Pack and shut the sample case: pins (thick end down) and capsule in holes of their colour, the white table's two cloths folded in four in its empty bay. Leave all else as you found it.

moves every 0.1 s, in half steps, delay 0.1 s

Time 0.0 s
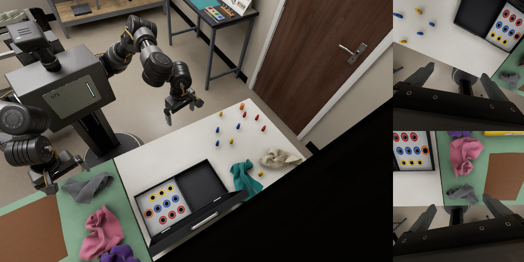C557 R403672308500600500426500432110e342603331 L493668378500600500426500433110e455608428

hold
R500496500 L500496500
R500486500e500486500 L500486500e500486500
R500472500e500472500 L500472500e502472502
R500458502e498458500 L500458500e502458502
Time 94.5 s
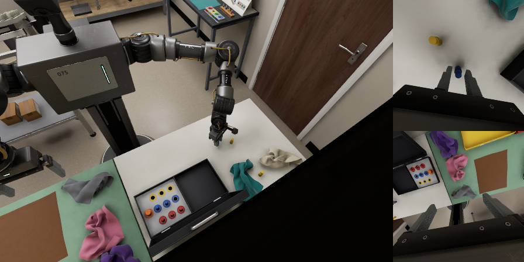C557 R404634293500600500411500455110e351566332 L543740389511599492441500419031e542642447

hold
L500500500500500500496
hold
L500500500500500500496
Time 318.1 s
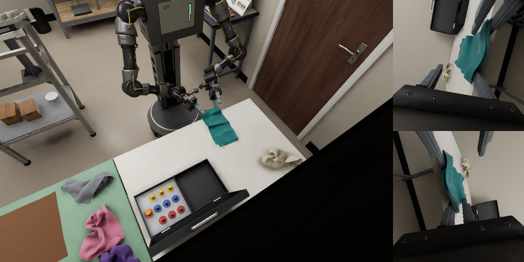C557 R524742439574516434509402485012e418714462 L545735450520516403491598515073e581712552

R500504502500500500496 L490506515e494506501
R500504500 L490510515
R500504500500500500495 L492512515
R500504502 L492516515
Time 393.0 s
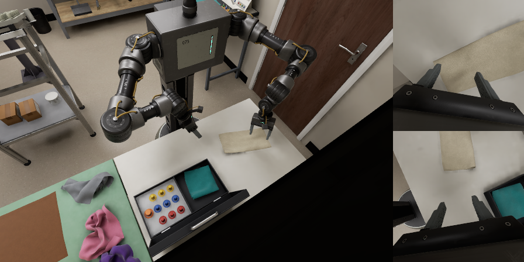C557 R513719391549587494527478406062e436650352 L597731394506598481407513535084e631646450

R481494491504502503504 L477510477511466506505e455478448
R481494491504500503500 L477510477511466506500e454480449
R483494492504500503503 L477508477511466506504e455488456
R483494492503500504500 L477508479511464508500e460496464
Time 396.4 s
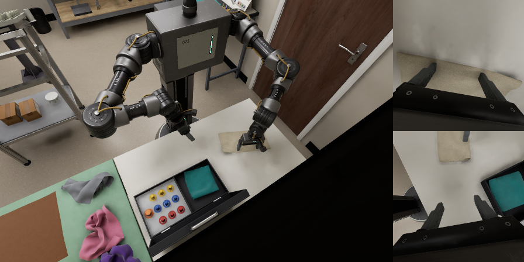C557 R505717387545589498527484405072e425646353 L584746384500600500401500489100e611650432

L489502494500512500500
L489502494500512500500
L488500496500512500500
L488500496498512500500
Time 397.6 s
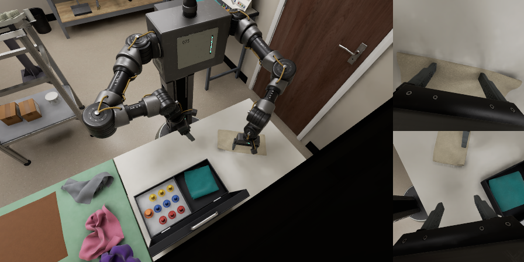C557 R505717387545589498527484405072e425646353 L578746382500600500401500514100e605649428

L488500496500512500500e489492492
L488502496500512500500
L488502496500512500500
L488500498500510500500
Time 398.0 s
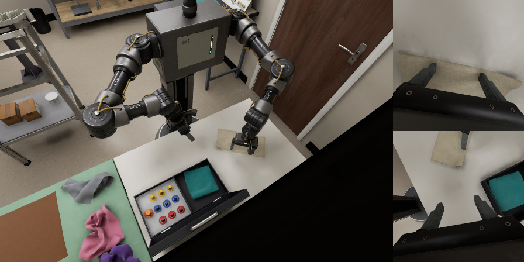C557 R505717387545589498527484405072e425646353 L575746381500600500402500522100e603648427

L488500498500512500500
L488502498500512500500
L488502498500512500500
L488500498500512500500
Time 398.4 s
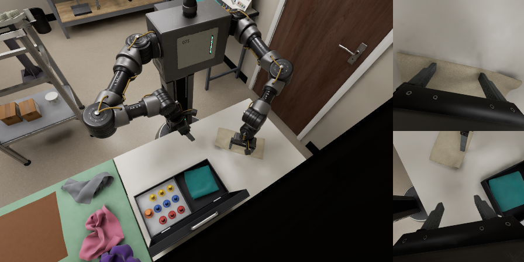C557 R505717387545589498527484405072e425646353 L573746381500600500405500531100e602648426

L488500498500512500500
L488502498500512500500
L486502498500512500500
L486500500500512500500
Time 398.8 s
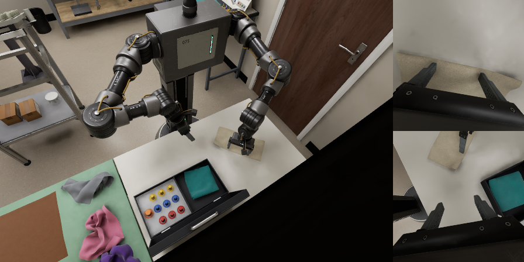C557 R505717387545589498527484405072e425646353 L570746380500600500408500539100e600648425

L486500500500512500500
L488502500500512500500
L486502500500512500500
L486500502500512500500
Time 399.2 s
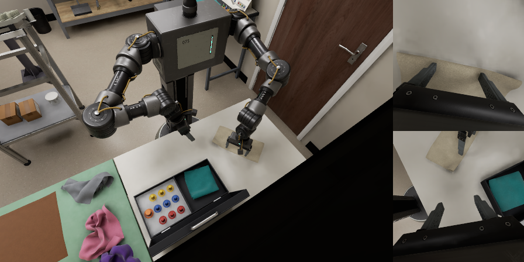C557 R505717387545589498527484405072e425646353 L568746380500600500411500545100e598647424

L486500502500512500500
L488502502500512500500
L486502502500512500500
L486500502500512500500
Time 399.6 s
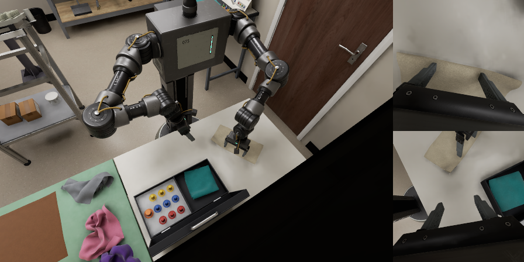C557 R505717387545589498527484405072e425646353 L565746381500600500415500553100e597647424

L484500502500512500500
L484502502500512500500
L483502504500514500500
L485500504500514500500
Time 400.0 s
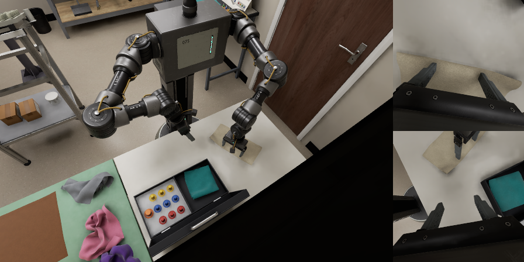C557 R505717387545589498527484405072e425646353 L562746381500600500420500560100e595647423

L485500506500512500500
L485502504500512500500e492490499
L485502504500512500500
L483500506500514500500
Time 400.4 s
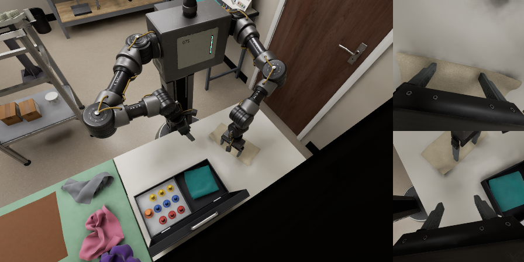C557 R505717387545589498527484405072e425646353 L559746382500600500426500567100e593646422

L483500506500514500500
L483502506500512500500
L483502506500512500500
L481500508500512500500
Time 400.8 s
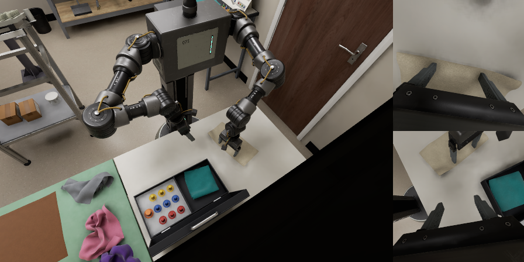C557 R505717387545589498527484405072e425646353 L555746383500600500433500574100e591645421

L481500508500514500500
L481502510500514500500
L481502510500514500500
L478500513500514500500
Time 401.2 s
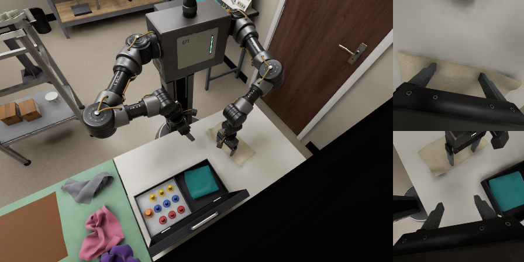C557 R505717387545589498527484405072e425646353 L552746385500600500439500579100e589645421

L476500517500514500500
L473502521500512500500
L471502524500512502500
L472500529500508502500
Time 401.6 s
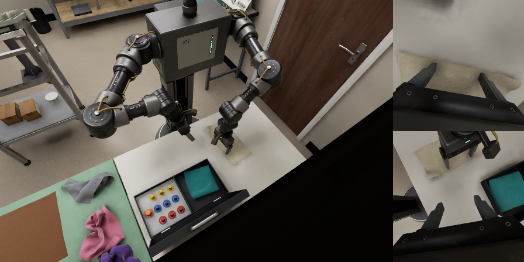C557 R505717387545589498527484405072e425646353 L546746389500600500447500585100e588645420

L473500533500506500500
L473502533
L473502533500502500500
L478500527500502500500e496498499
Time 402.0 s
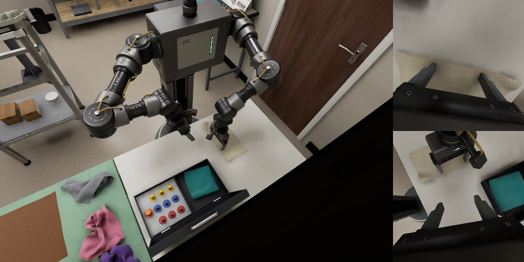C557 R505717387545589498527484405072e425646353 L541746395500600500449500586100e587646420

L485500522e492498497
Le498496500
hold
hold
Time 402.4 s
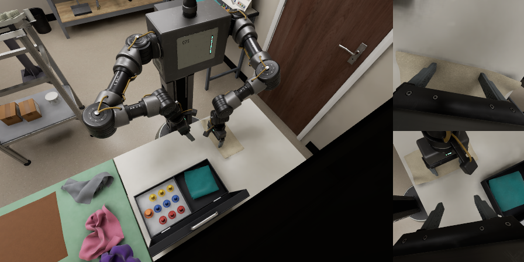C557 R505717387545589498527484405072e425646353 L539746398500600500450500586100e586645419

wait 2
L497502508
L492502513
L487500520
L487500524
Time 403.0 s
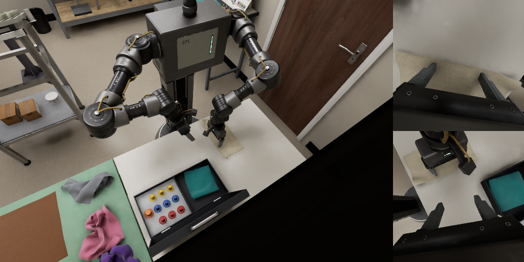C557 R505717387545589498527484405072e425646353 L538746399500600500450500586100e586645419

L484502528
L484502526
L484500528
L484500528
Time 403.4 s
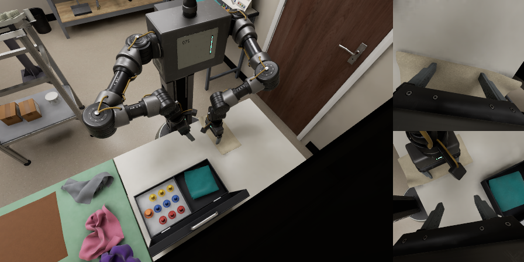C557 R505717387545589498527484405072e425646353 L535746405500600500450500586100e585646419

L484502526
L484502526
L487500522
L489500519
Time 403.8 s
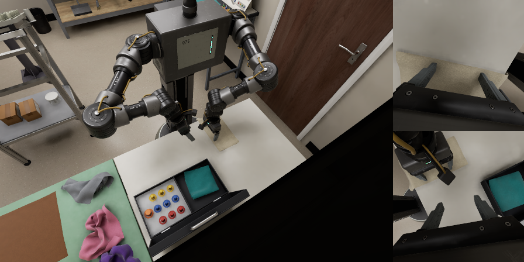C557 R505717387545589498527484405072e425646353 L532746410500600500450500586100e584647419

hold
hold
hold
hold
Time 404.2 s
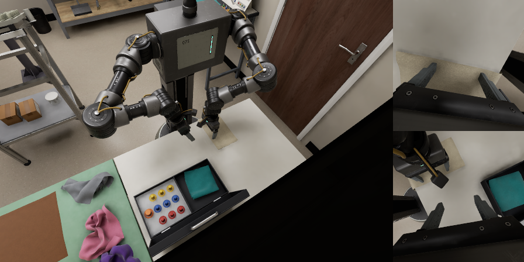C557 R505717387545589498527484405072e425646353 L531746411500600500450500586100e583648419

hold
hold
R502500500 L502494500
R504502499 L504484501500500500497
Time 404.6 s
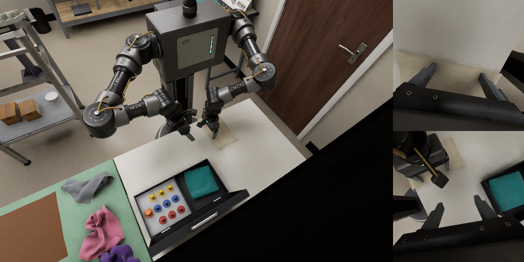C557 R505717387545589498527484405072e425646353 L531746411500600500450500586100e584647419

R510502497498500500500 L506468499498500500500e506466499
R517504496494500499500 L512458498496500499495
R531508494488498498500 L527456496490500499500
R542512489486498500500 L543462494482500500494
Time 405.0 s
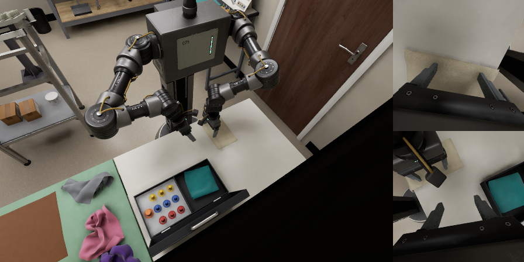C557 R508718386546589495527480406072e430647352 L534739411501600497450503586095e586640419

R540512491486498500500 L554468489478500499500
R531508492490498501500 L558474488476500497495
R527508494490496501500 L560476488474498497500
R532510490488496500500 L560476486470498496495
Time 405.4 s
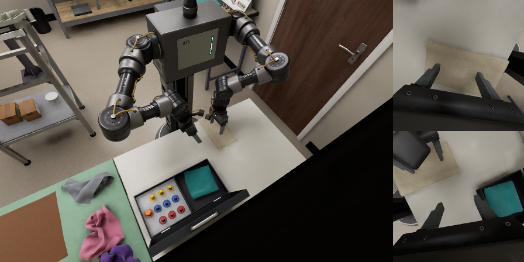C557 R515720385545588489529474408072e440648351 L544733409502598483450516585084e596635423

R546514490482494500500 L563480480470500496500
R562518488478492501500 L568486473471502494497
R574522490476490501500 L569494467471506494500
R578524488476490499500 L564500462469508492500
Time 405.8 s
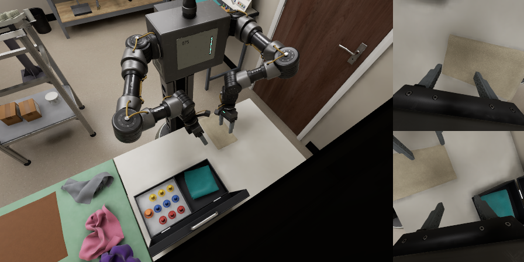C557 R527724382546586479534460415072e455651352 L558730403505592460451537579076e607634429

R578526490474492499500 L558502461471508492500e556522534
R576526490474492497500 L549502462473508494496e559526544
R570522493476490497500 L545502468476506495500
R557520496482492498500 L537504477480504497500
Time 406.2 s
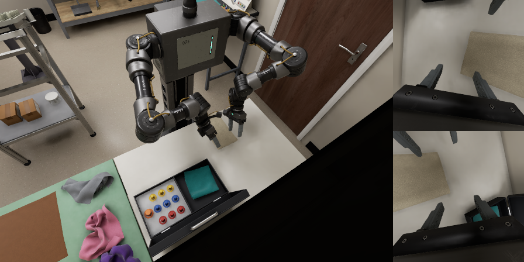C557 R541728380549582469538448424072e470657356 L568730397506583445457552574072e619639437

R541510495488494498500 L524500483486504498500
R525508497492496497500e515506510 L516500488492502499500
R512502498
L500500498498500500500
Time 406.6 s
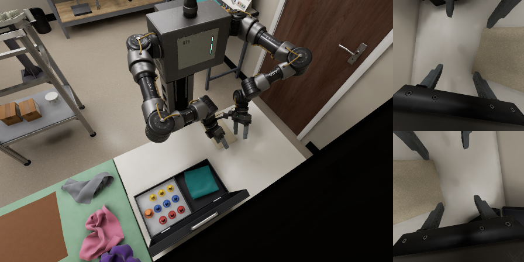C557 R548730380551578464540441430072e475658358 L573730393506579438459558570072e624643442

R498500500500500500500
hold
hold
B497500500
